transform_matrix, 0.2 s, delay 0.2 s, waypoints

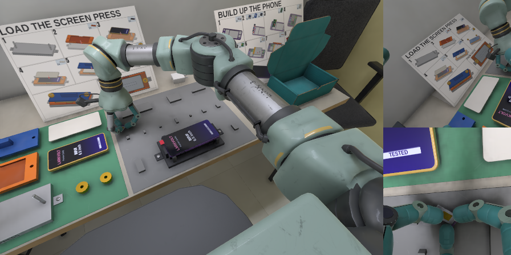R 564 -15 811, -13 11 -98, 77 -61 -17, 14, tips 0 -14 133, 14 8 134, -14 8 134. L 503 277 1046, 75 -66 -6, -66 -75 -1, 142, tips 0 82 147, 71 -41 147, -71 -41 147. Base. Head -27 49. Camera 95 -33 1288, 58 -30 -76, -45 -89 0
right matrix: 0.620 0.773 -0.134 0.564 0.785 -0.610 0.111 -0.015 0.004 -0.174 -0.985 0.811; gripper: 0.014; thumb: 0.000 -0.014 0.133; index: 0.014 0.008 0.134; middle: -0.014 0.008 0.134
left matrix: 0.040 -0.663 0.748 0.503 -0.046 -0.749 -0.661 0.277 0.998 -0.008 -0.060 1.046; gripper: 0.142; thumb: 0.000 0.082 0.147; index: 0.071 -0.041 0.147; middle: -0.071 -0.041 0.147
base: 0.000 0.000 0.000
head: -0.471 0.855

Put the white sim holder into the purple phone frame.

right matrix: 0.626 0.767 -0.138 0.552 0.780 -0.617 0.108 -0.022 -0.002 -0.175 -0.985 0.822; gripper: 0.000; index: 0.007 0.006 0.129; middle: -0.006 0.006 0.129
left matrix: 0.039 -0.663 0.748 0.504 -0.046 -0.749 -0.661 0.277 0.998 -0.009 -0.060 1.046
head: -0.463 0.849
